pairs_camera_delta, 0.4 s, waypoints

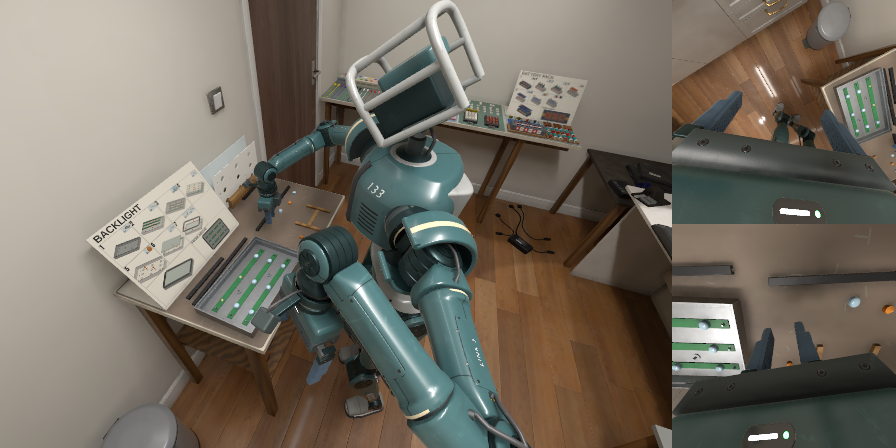R -253 -25 1175, -7 72 69, 12 -68 72, 30. L -64 200 508, -26 78 57, -50 -61 61, 110. Base. Camera 884, 5 -72 -69

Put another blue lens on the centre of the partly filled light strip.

R: position x=+27 y=-76 z=+82 rotation rx=+0.2 ry=+0.7 rz=+0.0 | L: position x=+0 y=+0 z=+0 | base forward=+0 left=+0 turn_left=+0.0
